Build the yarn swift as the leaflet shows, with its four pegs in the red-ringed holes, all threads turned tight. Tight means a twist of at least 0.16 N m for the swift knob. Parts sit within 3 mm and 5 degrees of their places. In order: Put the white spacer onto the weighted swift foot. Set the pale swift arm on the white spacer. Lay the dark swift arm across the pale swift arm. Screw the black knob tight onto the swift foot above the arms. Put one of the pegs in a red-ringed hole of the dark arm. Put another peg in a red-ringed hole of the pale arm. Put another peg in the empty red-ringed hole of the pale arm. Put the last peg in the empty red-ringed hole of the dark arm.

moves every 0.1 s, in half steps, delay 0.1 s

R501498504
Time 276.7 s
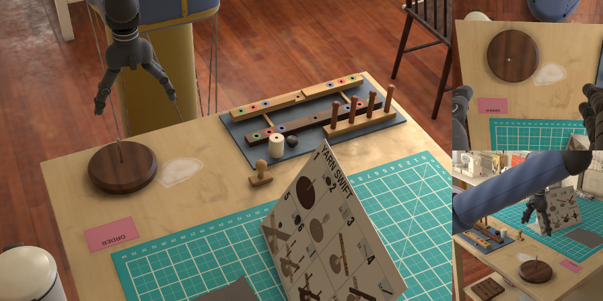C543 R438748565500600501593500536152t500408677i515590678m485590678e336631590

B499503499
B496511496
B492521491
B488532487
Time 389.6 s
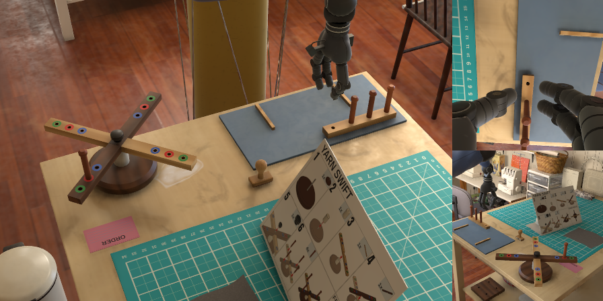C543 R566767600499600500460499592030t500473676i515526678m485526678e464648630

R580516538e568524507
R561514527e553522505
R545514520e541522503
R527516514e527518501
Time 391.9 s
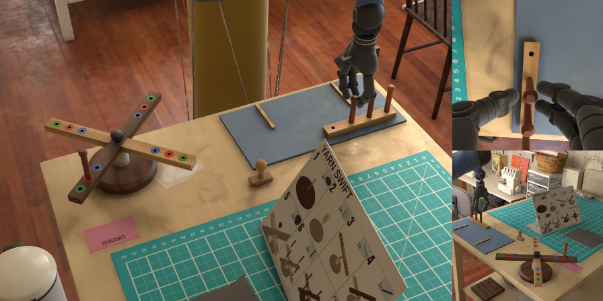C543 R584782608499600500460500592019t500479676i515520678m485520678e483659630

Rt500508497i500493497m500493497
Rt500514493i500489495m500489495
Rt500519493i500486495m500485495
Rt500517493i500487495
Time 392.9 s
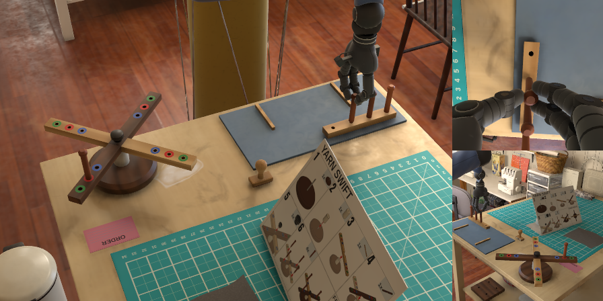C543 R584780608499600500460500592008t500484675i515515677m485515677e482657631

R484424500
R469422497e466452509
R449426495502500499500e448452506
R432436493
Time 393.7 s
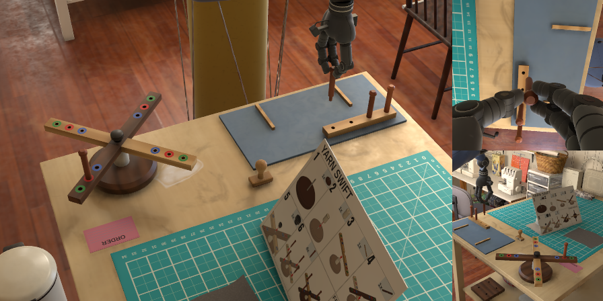C543 R563755605500600500460500592008t500484675i515515677m485515677e461638634

R395488488
R395492488
R396496490
R397496488e414496509
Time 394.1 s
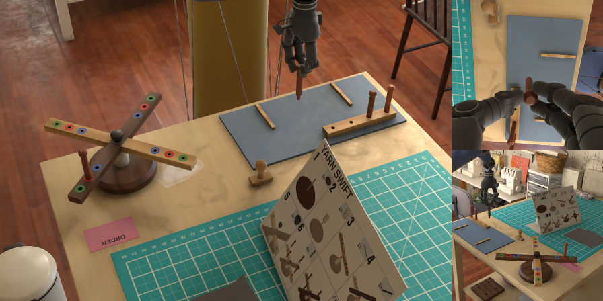C543 R538752602501600500460500592008t500484675i515515677m485515677e434634635

R397496488e415494513
R396494490e415498516
R395496488e413504517
R395496488e417504519
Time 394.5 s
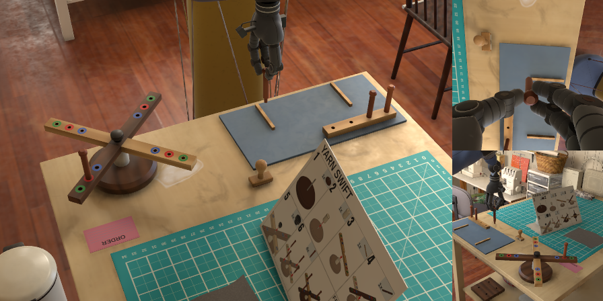C543 R518752599501600500460500592008t500484675i515515677m485515677e419633638

R395496488e417504522
R395496488e417506524
R396496490e419508525
R395494488e422508528
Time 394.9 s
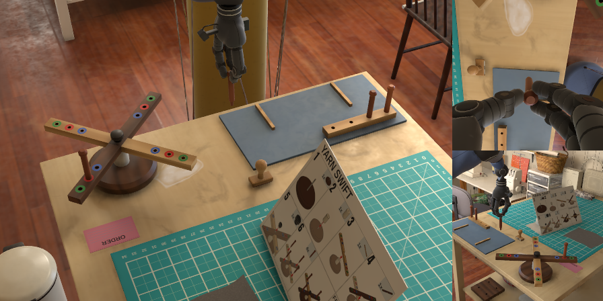C543 R492752596501600500460500592008t500484675i515515677m485515677e396633645

R395494488e424508531
R393498489500500503500
R396496490
R397496488
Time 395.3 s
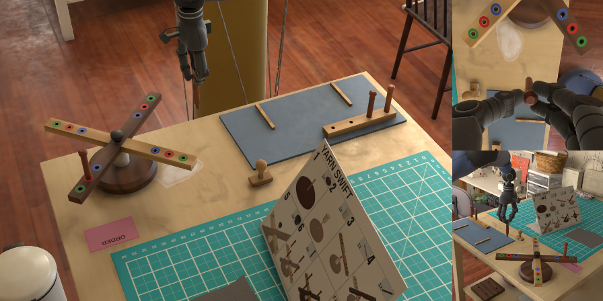C543 R468752593501600500460500592008t500484675i515515677m485515677e379635653

R395494488e434512536
R395496488e438510538
R395494488e441512538
R395496488e442516537
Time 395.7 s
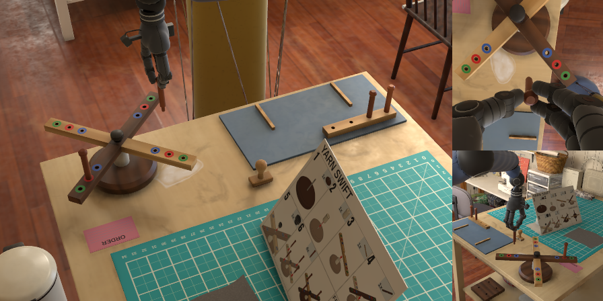C543 R445751590501600500460500592008t500484675i515515677m485515677e364638661

R396494490e447516536
R396496490e450518533
R395496488e453518534
R397496488e457518530
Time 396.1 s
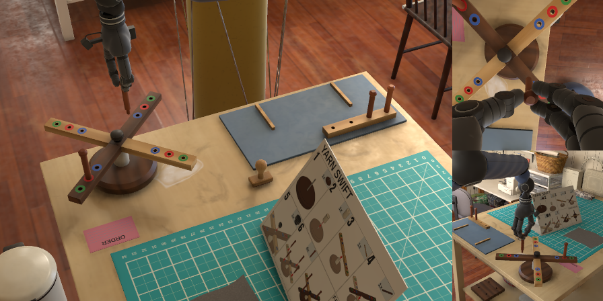C543 R422751586501600500460500592008t500484675i515515677m485515677e353641670

R399498490e456532526
R401500490
R410502491
R427502493
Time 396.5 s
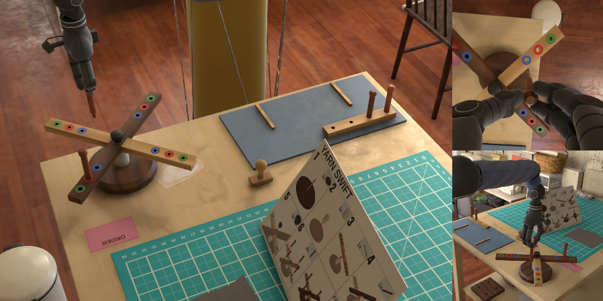C543 R400752584501600500460500592008t500484675i515515677m485515677e343647677

R445506496
R458508496
R477510498
R493510501
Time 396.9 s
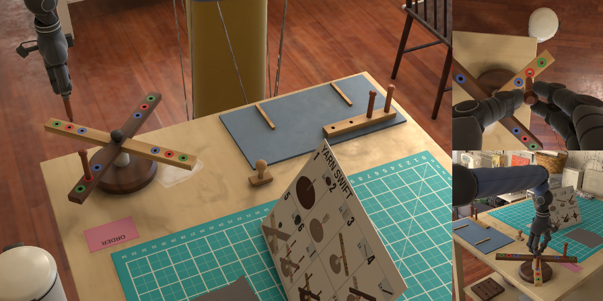C543 R389753582501600500460500592008t500484675i515515677m485515677e340649678

hold
R503498503
hold
hold
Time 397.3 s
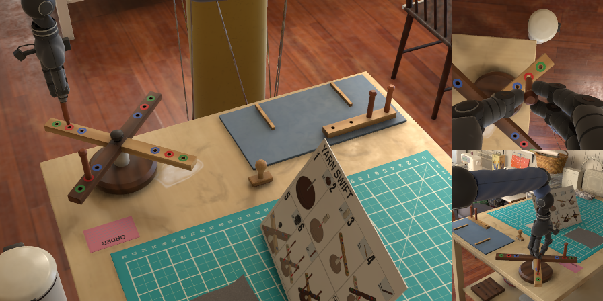C543 R388755582500600500460500592008t500484675i515515677m485515677e340650678

hold
hold
R504496502
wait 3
R503498503
R504502502501500502500
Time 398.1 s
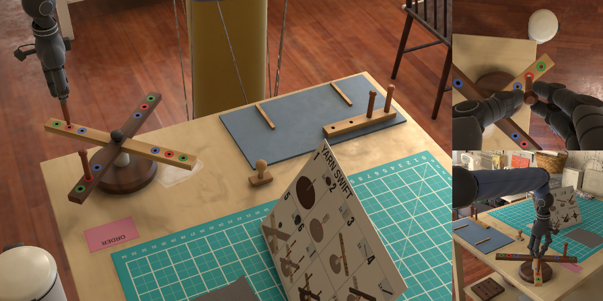C543 R388755582500600500460500592008t500484675i515515677m485515677e340650678

R503506500
R503506500501500502500
R503506503
R503506503e505500493
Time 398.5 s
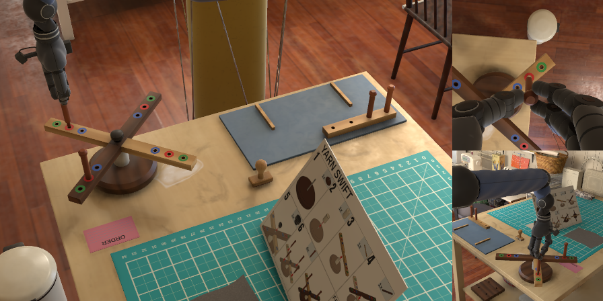C543 R388757582499600501460499592008t500484675i515515677m485515677e341650677

R501508504
R503506503
R503508503
R501508502
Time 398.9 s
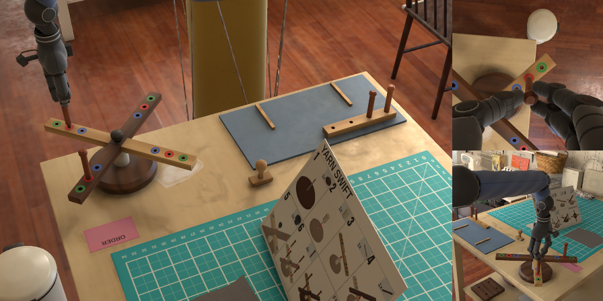C543 R388759582499600501460499592008t500484675i515515677m485515677e341650677

R501508502
R503506503
R503506503
hold
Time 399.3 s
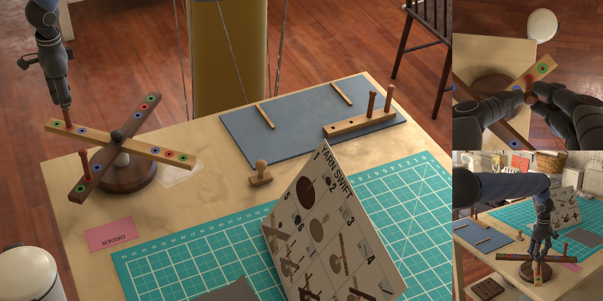C543 R388761582499600501460498592008t500484675i515515677m485515677e341651676

R501500504
hold
hold
hold
R503496503500502500500t500508497i500494498m500493498
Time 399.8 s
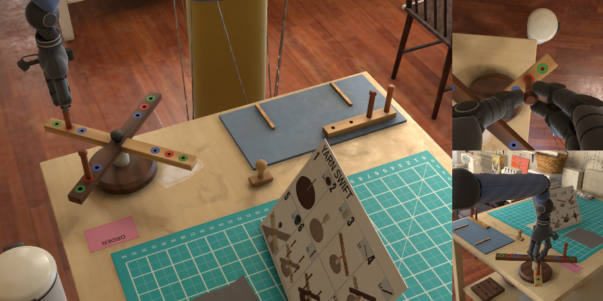C543 R388762582499600501460499592008t500484675i515515677m485515677e341652676

Rt500501500i500499500m500499500
R501496502500502500500t500498500i500501500m500501500
Rt500497500i500503500m500503500
Rt500497500i500504500m500504500
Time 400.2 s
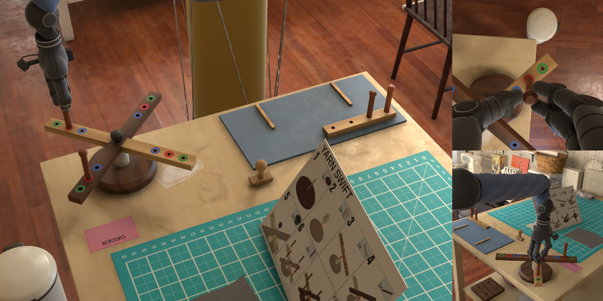C543 R388762582499600501461498592013t500482676i515517677m485517678e341652676

Rt500493500i500507500m500508500
Rt500493500i500508500m500508500
Ri500506500m500506500
R503490503t500497501
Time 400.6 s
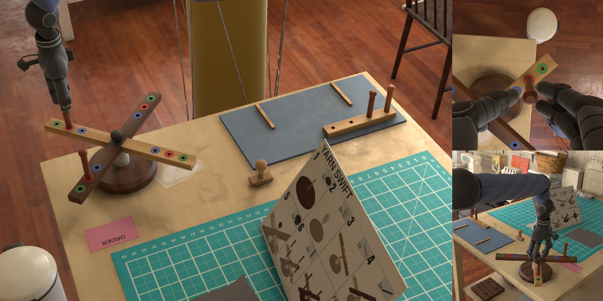C543 R388762582499600501461498592026t500475676i515524677m485524678e341652676

R503480503i500501501
R505468503
R510458502
R526458507
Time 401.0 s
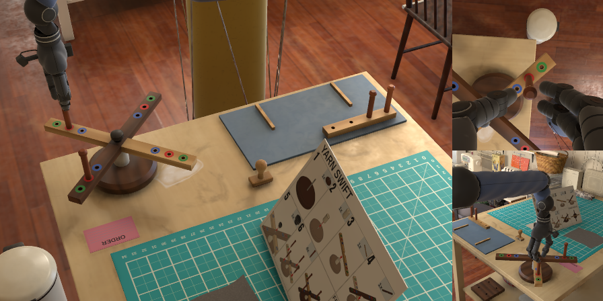C543 R388758582499600501461499592030t500473677i515526678m485526678e341651677

R550466511e523480487
R575478513e531480477
R598486515e534484469
R608494518e538488464
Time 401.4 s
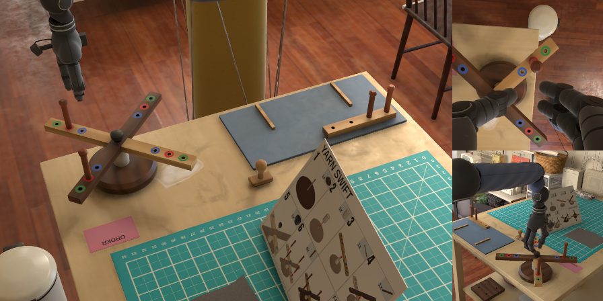C543 R400752584499600501461499592030t500473677i515526678m485526678e345646675

R612500520e541490461
R612504520e542494460
R610504518e545494460
R612506520e549494459
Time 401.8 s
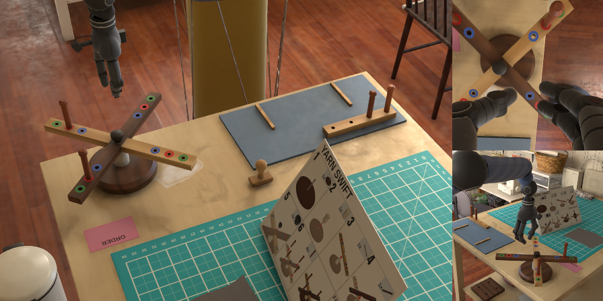C543 R427753587498600501461498592030t500473677i515526678m485526678e357642665

R612508520e551498458
R615506520e554498456
R612508520e557500456
R612508520e561498458
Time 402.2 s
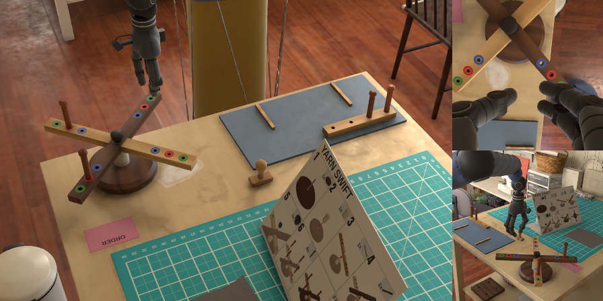C543 R448755591498600501461498592030t500473677i515526678m485526678e366640658

R612510520e564502458
R613506518e567502458
R613508518499498498500e569504459
R612508520e571504460
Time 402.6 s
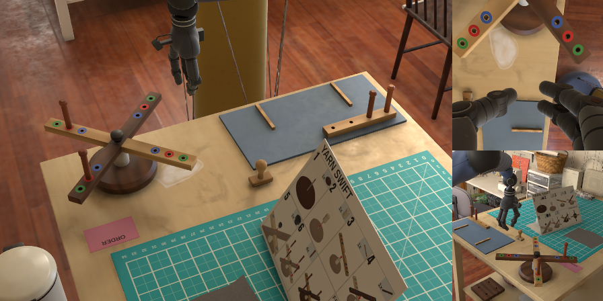C543 R471757594498600501461498592030t500473677i515526678m485526678e382639649

R613508521e575504462
R612508520e579506464
R613506518e580508465
R612508520e581510467
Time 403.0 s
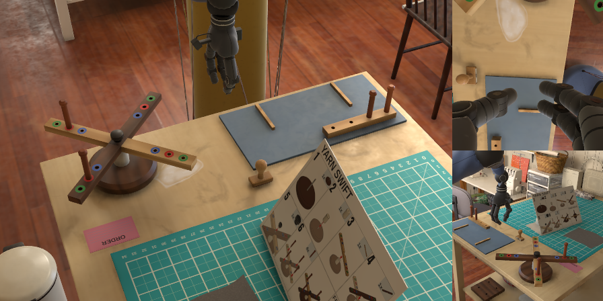C543 R498760598498600501461499592030t500473677i515526678m485526678e405638639

R609508519e582510471
R610508521499500498500e585512474
R612508520e588512477
R613508518e592514479
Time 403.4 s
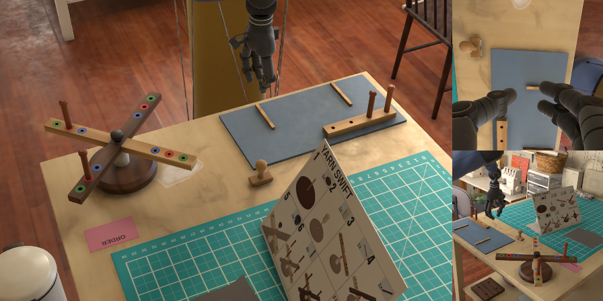C543 R522762602499600501461499592030t500473677i515526678m485526678e425640634

R612508520e594516482
R610508521e592516486
R612508520e595518489
R610508518e596518494
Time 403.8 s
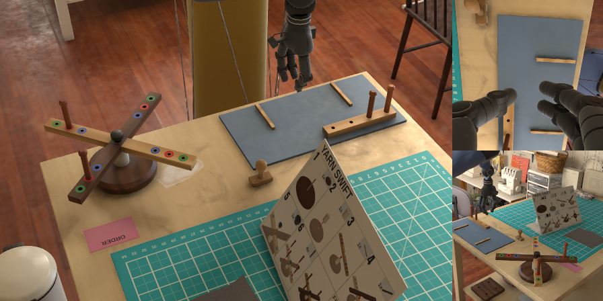C543 R542764605499600501461499592030t500473677i515526678m485526678e441641631

R612508520e597520498
R612508520e598520503
R610510521e598522505
R609510519499498498500e597526508
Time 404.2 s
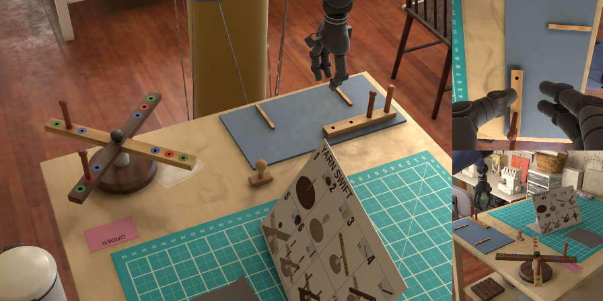C543 R566766609499600501461499592030t500473677i515526678m485526678e463645631

R606512519e597526514
R599514517e591526516
R587514514e580526515
R568514514e564526512
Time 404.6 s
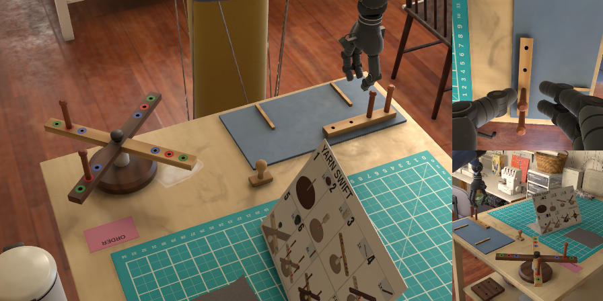C543 R590770612499600501460499592030t500473677i515526678m485526678e489650635

R551516512e549526509
R532516507e531520506
R514514504
R501508502
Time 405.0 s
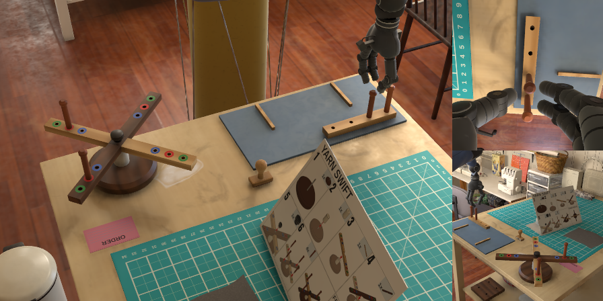C543 R598774613499600501460499592030t500473677i515526678m485526678e496653637

hold
hold
hold
hold
hold
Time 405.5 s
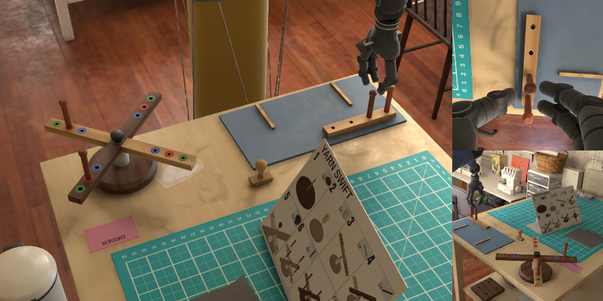C543 R598775614499600500460499592030t500473677i515526678m485526678e496654637

R498498501
hold
hold
R500500503
R500508503499500498500
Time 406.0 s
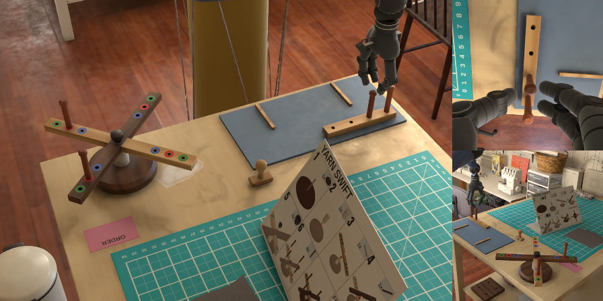C543 R598775613499600500460499592030t500473677i515526678m485526678e496654637

R498516504
R498526504
R500534503t500504500i500495500m500497500
R501530502t500511500i500488500m500489500
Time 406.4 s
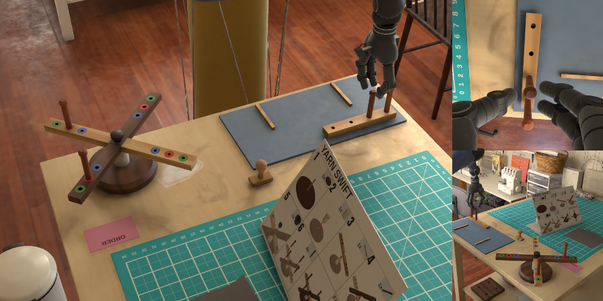C543 R597780614500600500460500592029t500474677i515525678m485525678e496658635

R501516502t500511500
R500506503t500505500i500494500m500495501
Rm500499500
Rt500506497i500495498m500496498
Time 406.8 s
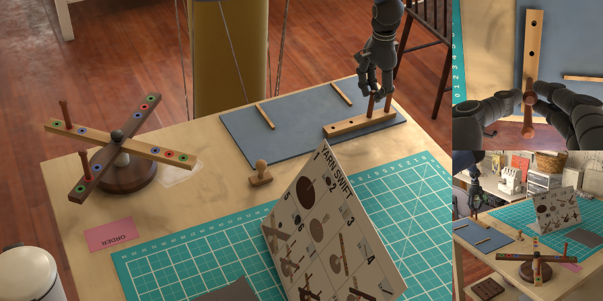C543 R598783613500600500460500592013t500482677i515516679m485518679e496659635

Rt500511495i500492496m500492496
Rt500514494i500489495m500490496
Rt500514494i500489496m500489496
R500496503t500517492i500488495m500487495
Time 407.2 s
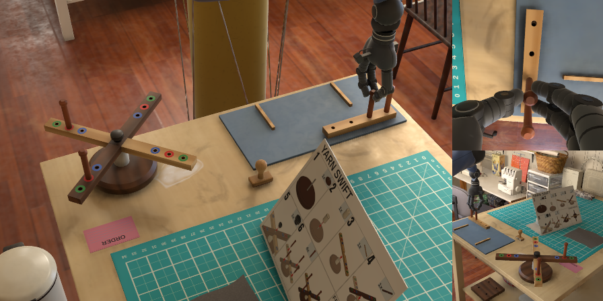C543 R597783613500600500460500592009t500484676i515514677m485517677e496659635

R500488503t500517493i500487495
R500474503
R498454501
R494440499
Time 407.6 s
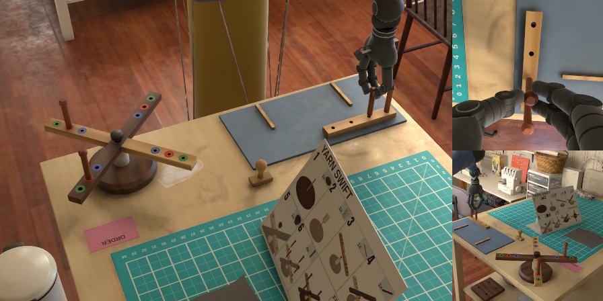C543 R597778613500600500460500592008t500485676i515514677m485516677e495656635

R482432494
R467436491t500515493i500488495
R451444481
R436452475e445466496
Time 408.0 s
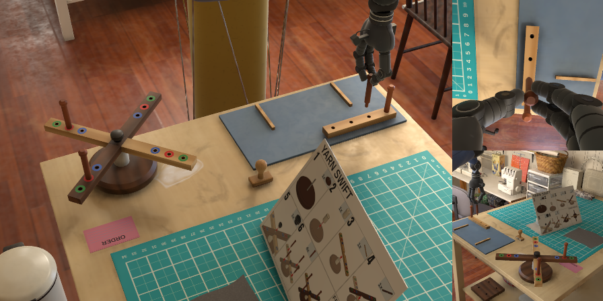C543 R591765611500600499460501592008t500485676i515514677m485516677e487648636

R423460470
R412464466
R407472462
R404478462
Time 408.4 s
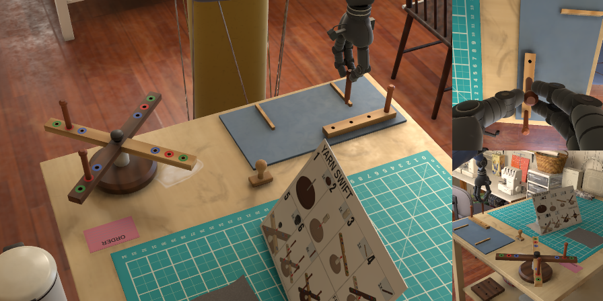C543 R572758603501600499460501592008t500485676i515514677m485516677e470642634

R403482461e421486492
R403486461e424486495
R404488462
R403488461
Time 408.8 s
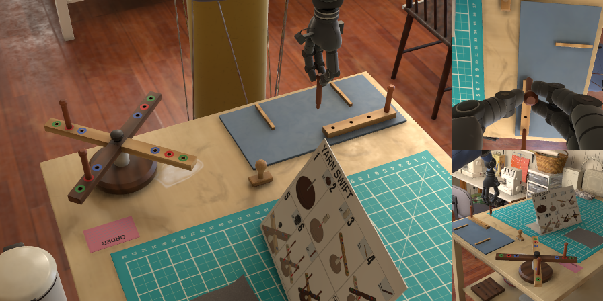C543 R551755594501600500460500592008t500485676i515514677m485516677e452638633

R403488461
R403488461
R401488462e433494506
R404488462e435492509
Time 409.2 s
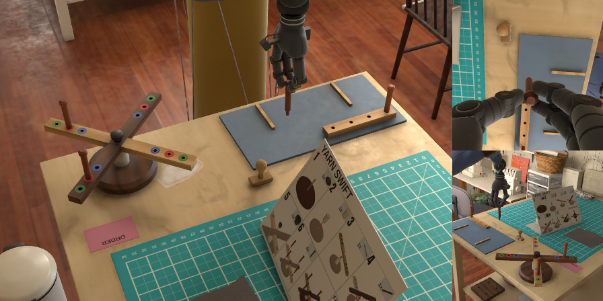C543 R532753586501600500460500592008t500485676i515514677m485516677e438638633

R404488462e438496510
R404488462
R401488462
R400486460
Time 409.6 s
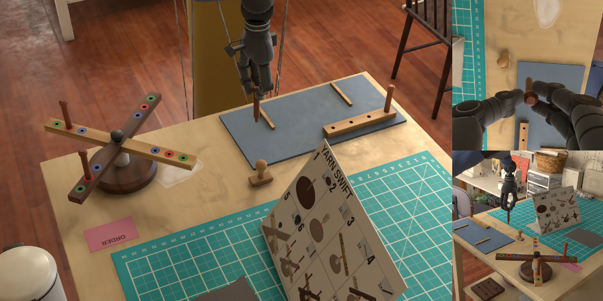C543 R511751577501600500460500592008t500485676i515514677m485516677e423636636

R400488460
R404488462e453498512
R404490462e459498513
R406490461e459504510
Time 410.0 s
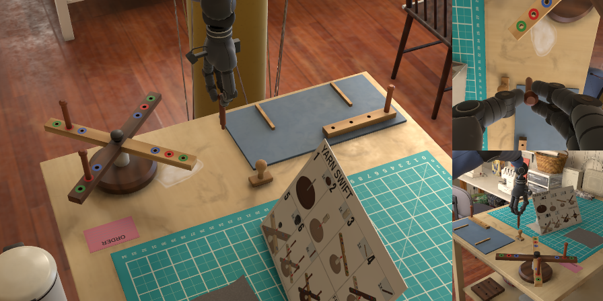C543 R487749567501600500460500592008t500485676i515514677m485516677e407635640

R406494461e461508509
R404496462
R417502468
R427508472
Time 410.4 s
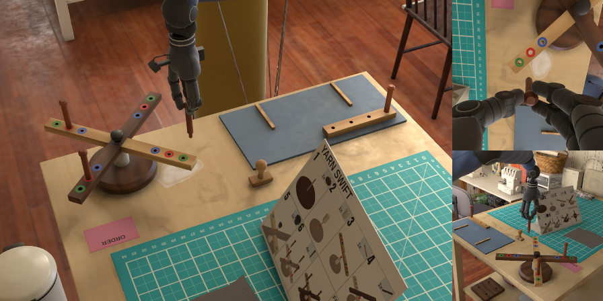C543 R466749558501600500460500592008t500485676i515514677m485516677e398637642

R448516481
R463520486
R485518494
R497512500t500514494i500489496
